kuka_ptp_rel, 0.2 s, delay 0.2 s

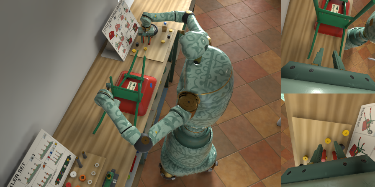R joints 86 67 -79 91 -127 106 -121, 502 -419 929, 1 5 -100, 94 35 3, 37. L joints 104 66 -77 99 -102 112 -89, 474 296 1086, 0 -42 -91, -100 0 0, 30. Torso joints 292. Base. Camera 63 1087 2391, 18 -57 -80, -95 -30 0

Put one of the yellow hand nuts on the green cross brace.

R: PTP_REL {A1 -2.02, A2 -0.64, A3 -0.17, A4 -0.82, A5 -0.01, A6 -2.64, A7 0.78}
